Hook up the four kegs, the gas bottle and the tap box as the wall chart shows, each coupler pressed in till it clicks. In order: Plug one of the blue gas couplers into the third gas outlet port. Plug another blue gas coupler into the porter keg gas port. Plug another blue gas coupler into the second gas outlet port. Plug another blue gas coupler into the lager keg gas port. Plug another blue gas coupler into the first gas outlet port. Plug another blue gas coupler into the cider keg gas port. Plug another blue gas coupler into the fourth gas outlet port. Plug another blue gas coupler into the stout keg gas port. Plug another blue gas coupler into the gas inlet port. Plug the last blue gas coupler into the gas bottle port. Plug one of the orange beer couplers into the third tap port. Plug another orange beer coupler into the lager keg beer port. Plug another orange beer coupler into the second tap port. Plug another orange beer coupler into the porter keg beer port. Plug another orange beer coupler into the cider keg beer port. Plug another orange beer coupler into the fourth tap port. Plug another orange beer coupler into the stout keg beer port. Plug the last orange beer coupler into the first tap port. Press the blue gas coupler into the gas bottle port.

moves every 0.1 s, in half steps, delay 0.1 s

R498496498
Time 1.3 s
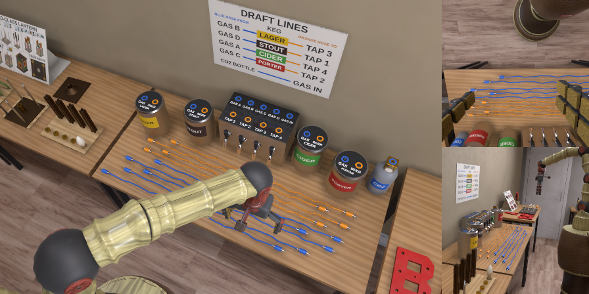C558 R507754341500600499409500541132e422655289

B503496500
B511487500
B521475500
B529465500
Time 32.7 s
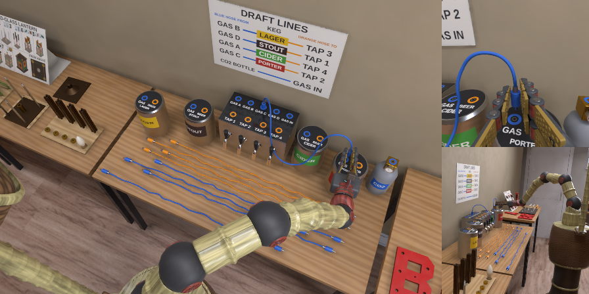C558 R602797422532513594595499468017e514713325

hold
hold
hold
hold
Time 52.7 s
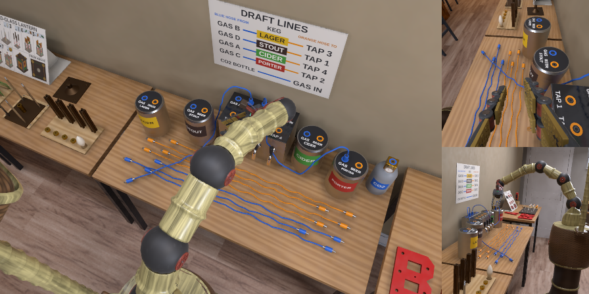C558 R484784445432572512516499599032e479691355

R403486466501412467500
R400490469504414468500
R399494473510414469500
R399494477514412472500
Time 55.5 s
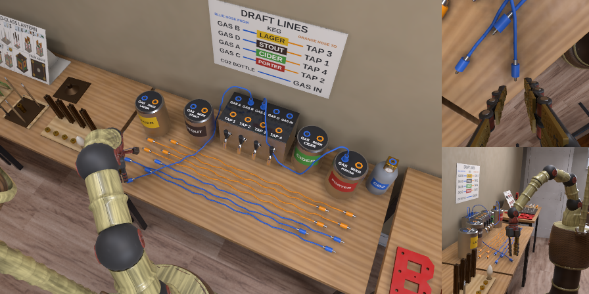C558 R371847431485599495535500406032e407703364

R502496498500502500500
R503496496
hold
hold
R514510501503504495500
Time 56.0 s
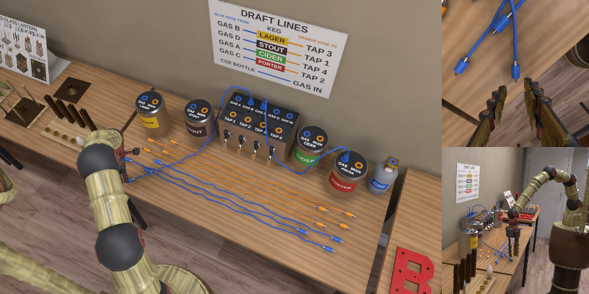C558 R371847431486599495534500406032e407703364

R527526506504506489500
R534536505504506489500
R529532506504504491500
R524528503
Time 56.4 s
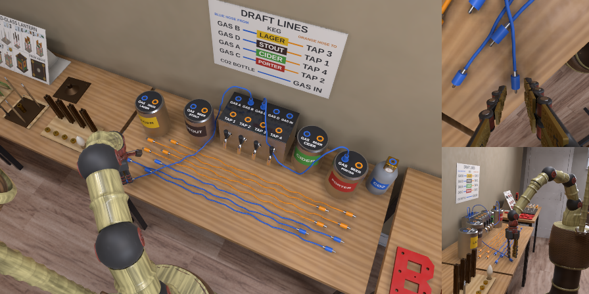C558 R376852432491600497531500405032e406706366

R516522501
R510514500
R505506497
R502500498
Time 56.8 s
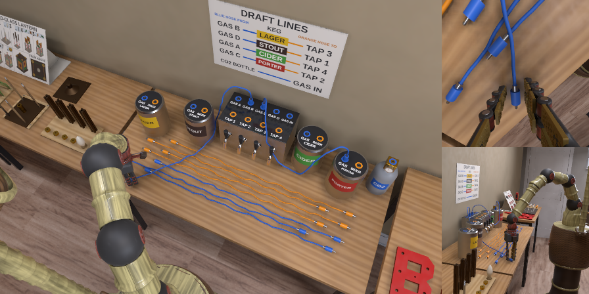C558 R379857433493600498531500405032e407709368

hold
R500496498500500500468
hold
hold
hold
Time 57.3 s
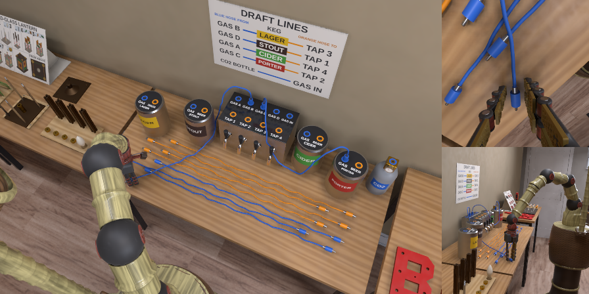C558 R379858433493600498530500405032e407710368

hold
hold
hold
hold
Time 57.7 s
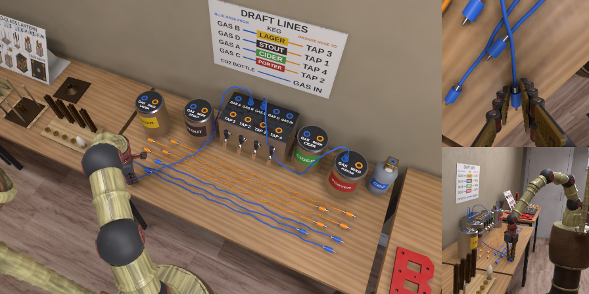C558 R379858433493600498531500405017e407710368

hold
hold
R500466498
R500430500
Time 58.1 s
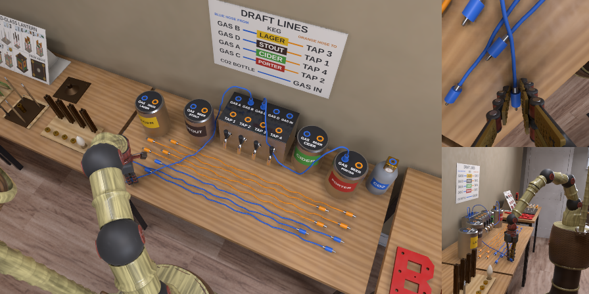C558 R379857433493600498531500405016e407710368

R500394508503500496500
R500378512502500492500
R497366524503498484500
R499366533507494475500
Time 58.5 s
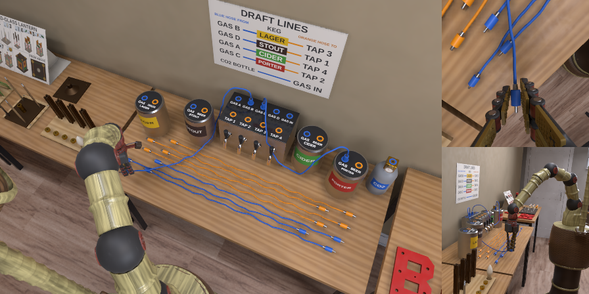C558 R379836435497600500531501405018e408698362

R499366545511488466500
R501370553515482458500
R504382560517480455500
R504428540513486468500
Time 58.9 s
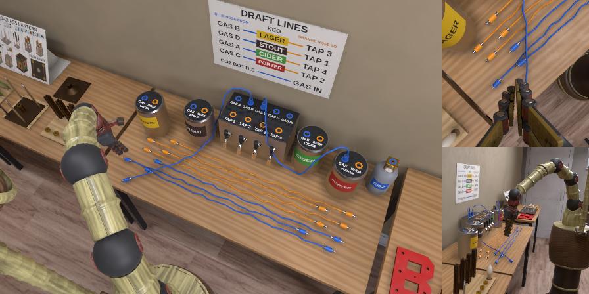C558 R379806447524596512542501409000e402689355

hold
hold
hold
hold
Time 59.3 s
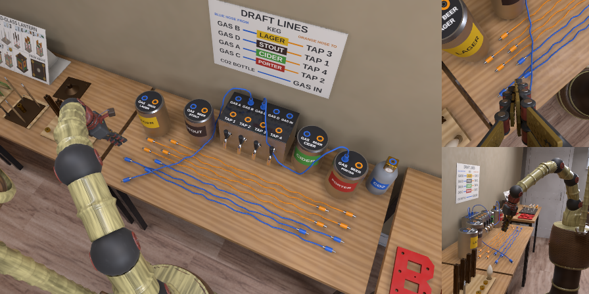C558 R379804449530594514544500410000e401689355

R491518482499502504532
R482542468496504507500
R474568456493506515500
R469582451489510526500
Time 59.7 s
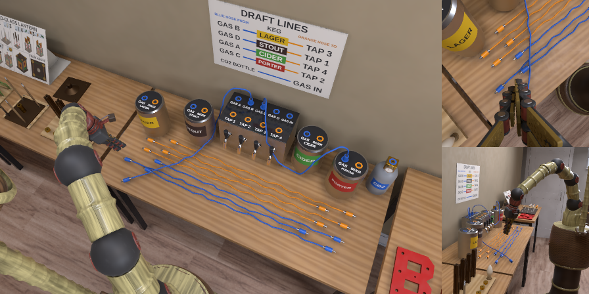C558 R376812444525596511542500409000e400691355

R468598447484514538500
R472604449483516545500
R475600460485516546500
R482592470488514540500
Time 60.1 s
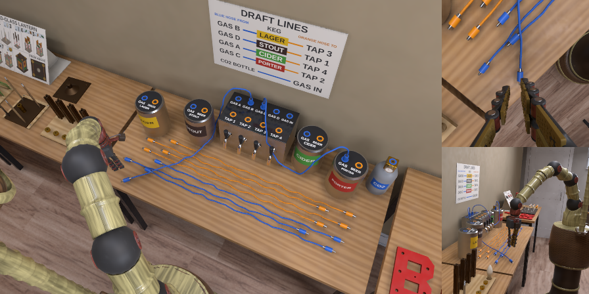C558 R370831435501600500533499406024e402695359

R489574482494510527500
R496554489
R499528494
R499506496500500502500
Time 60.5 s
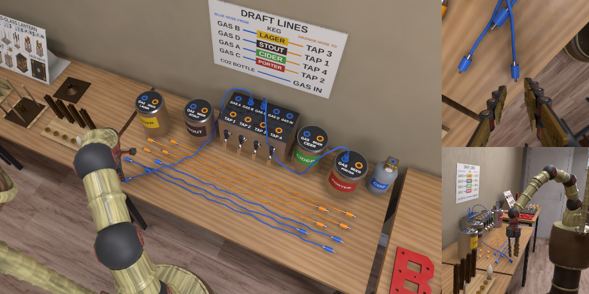C558 R368846432486599496527500404032e405703364

R500496498
hold
hold
hold
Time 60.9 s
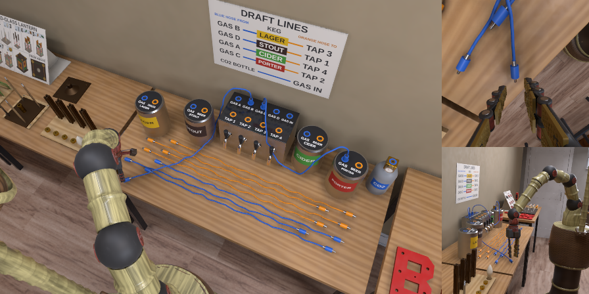C558 R368847432485599496527500404032e405704365

R514510501504500493500
R527526506505498487500
R531536506505498487500
R527534506504500489500
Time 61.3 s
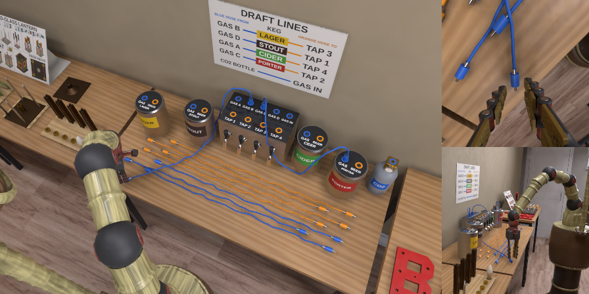C558 R371851433491600497528500404032e404705366

R524528501
R516520501
R510512500
R505508497
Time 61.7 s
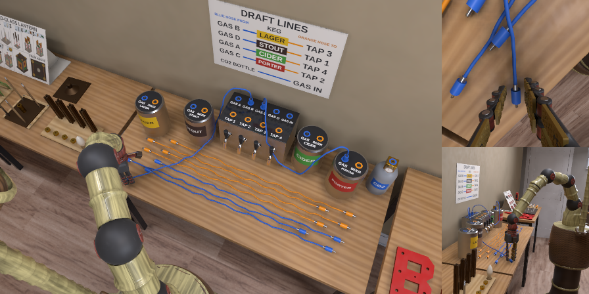C558 R375857434495600499528500404032e404709368

hold
hold
R500496498500500500468
hold
hold
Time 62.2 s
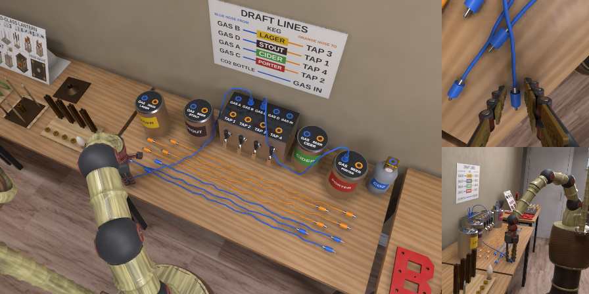C558 R376858434495600499528500404032e404710369

hold
hold
hold
hold
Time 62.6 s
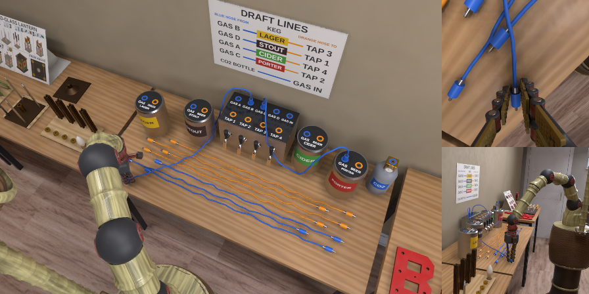C558 R376858434495600499528500404017e404710369

hold
hold
hold
R500464498
R500430500
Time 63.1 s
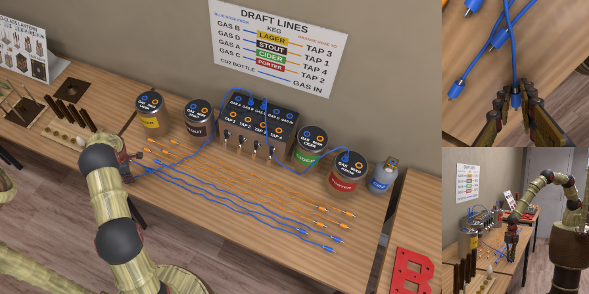C558 R376858434495600498528500404016e404709368

R501394506503498496500
R502380513502498492500
R501366525503498484500
R501366533505494475500
